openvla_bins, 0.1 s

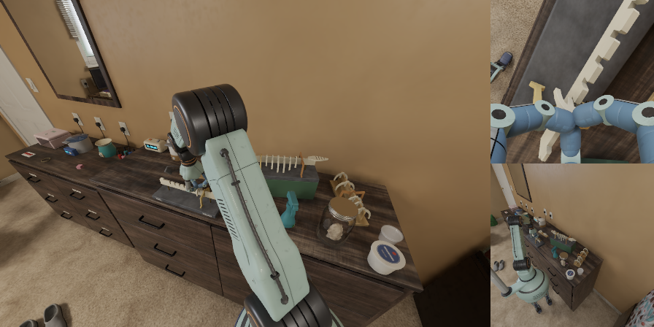R -206 103 789, 4 74 68, 37 -64 68, 2, tips 0 -6 130, 10 4 133, -10 4 133. Base. Head -64 36. Camera 1580, 0 -81 -59

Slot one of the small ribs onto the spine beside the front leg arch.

128 131 130 128 128 128 0 128 128 128 128 128 128 128 128 128 128 128 128 128 128
